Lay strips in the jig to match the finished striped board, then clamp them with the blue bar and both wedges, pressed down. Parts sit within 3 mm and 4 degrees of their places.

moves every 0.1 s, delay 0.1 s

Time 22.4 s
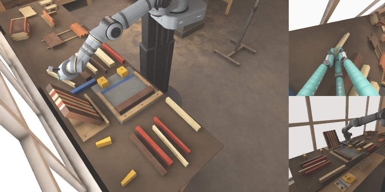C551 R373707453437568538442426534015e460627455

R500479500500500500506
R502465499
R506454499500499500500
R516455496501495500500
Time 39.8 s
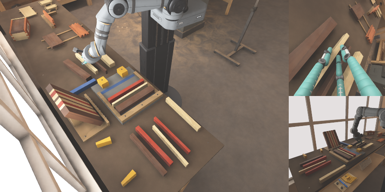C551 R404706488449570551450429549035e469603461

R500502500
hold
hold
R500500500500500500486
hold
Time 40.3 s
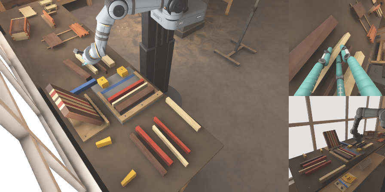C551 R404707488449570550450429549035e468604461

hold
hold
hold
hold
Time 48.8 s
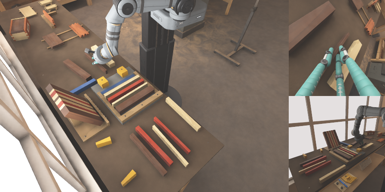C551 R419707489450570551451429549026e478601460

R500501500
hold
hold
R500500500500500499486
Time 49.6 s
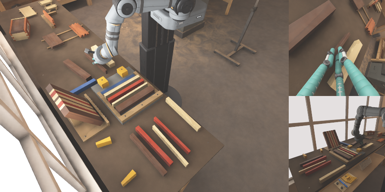C551 R419707489450570551450429550015e478601460

hold
R499497500500500500495
R499486500
R500473500
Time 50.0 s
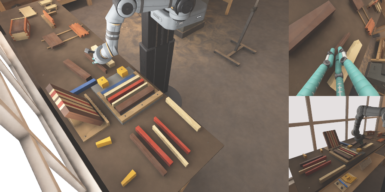C551 R419706489450570551450429550015e478601460

R502460498500499500500
R505454496500497500500
R510461489500491499500
R515474483501485499500
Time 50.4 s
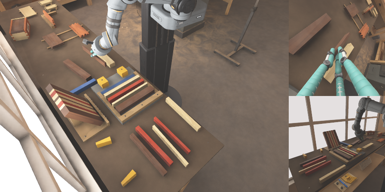C551 R420689488448571548448429548015e483586462

R519486477501479500500
R522496474500477500500
R524501473500477499500
R524502473500477499500e522494506
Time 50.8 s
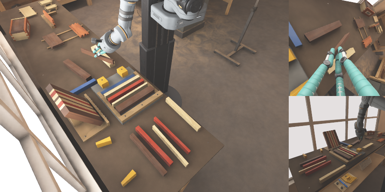C551 R429685478436571530435430529015e495578464

R523501472500476499500e521493509
R523501472500475499500
R525501472500475499500
R525501472500476499500
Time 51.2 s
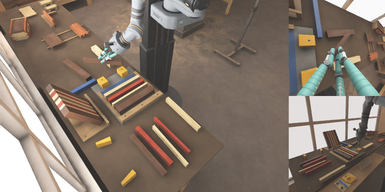C551 R440685466431572506428430504015e505576467

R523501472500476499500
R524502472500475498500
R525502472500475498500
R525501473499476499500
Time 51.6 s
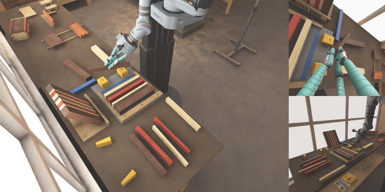C551 R451686454434573481430432479015e510574472

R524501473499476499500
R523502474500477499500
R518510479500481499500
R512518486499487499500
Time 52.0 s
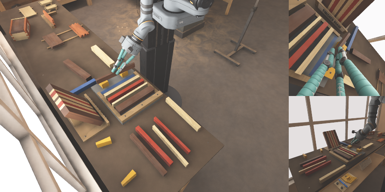C551 R462688442446574459441433455015e510575475

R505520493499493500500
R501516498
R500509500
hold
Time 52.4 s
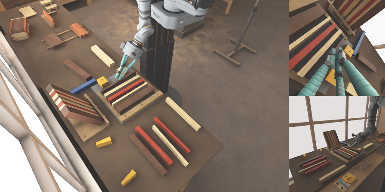C551 R464694441449574455444432452010e506581475

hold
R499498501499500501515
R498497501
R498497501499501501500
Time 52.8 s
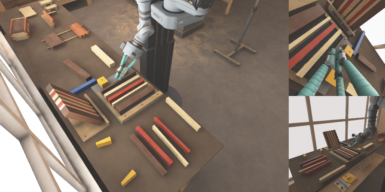C551 R463694441448573455445431453016e506581476

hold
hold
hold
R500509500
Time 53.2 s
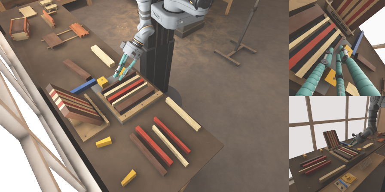C551 R463693441448572455445431454025e507581476

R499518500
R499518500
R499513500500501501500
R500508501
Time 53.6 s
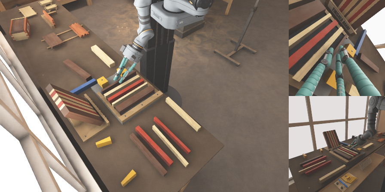C551 R462699441447572455445431454025e504587475

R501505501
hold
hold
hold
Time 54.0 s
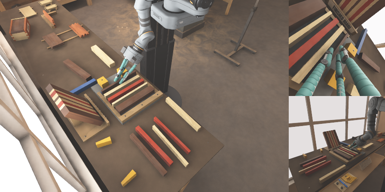C551 R463701441447572455445430454025e504589475

hold
R500500500500500500486
hold
hold
hold
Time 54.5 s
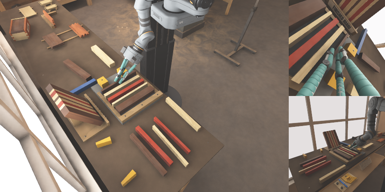C551 R463701441447572455445430454016e504589475

hold
hold
R500494500
R500484500500500500506
R501480499
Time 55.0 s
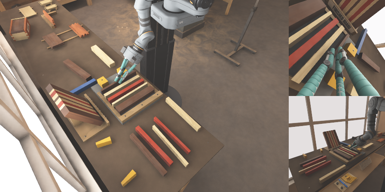C551 R463700441447572455445430454015e505586475

R502483499500499499500
R501492498
R501502498500499500500
R501507498
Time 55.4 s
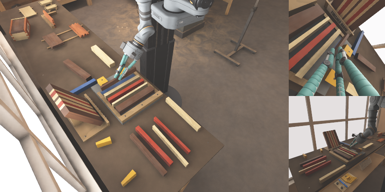C551 R463694441448572455445431454015e507582476

R501505499
R500503500
hold
hold
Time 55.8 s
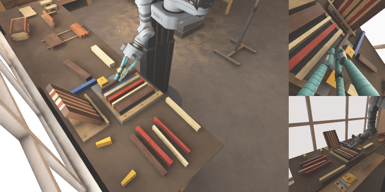C551 R463696440447572454445430453015e506584475

hold
R500503500501499500500
R500507499
R500509499
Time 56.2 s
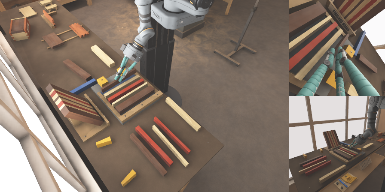C551 R463697440448572455446431452015e506584475

R500508500
R499506499
R498504499
R499504499499500501500
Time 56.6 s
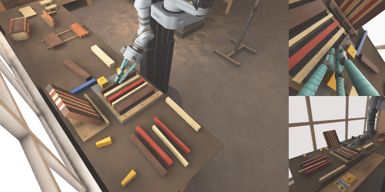C551 R463700440448572455446431452015e505588474

R500505500498500503500
R501505500498500503500
R501504501498500502510
R500502500499500501506
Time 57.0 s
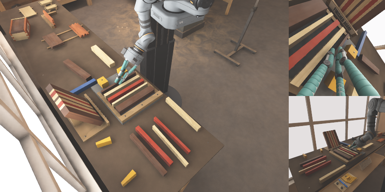C551 R463702440446569453448428454015e504592475

hold
hold
hold
hold
R499489501500499500500
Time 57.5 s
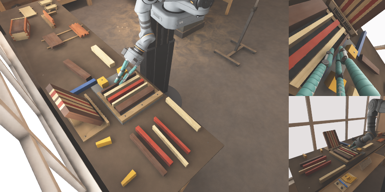C551 R463703439445569452449427455021e504593475

R498480502500498500500
R493484509501494498500
R488494514502490497500
R485503517502488497500
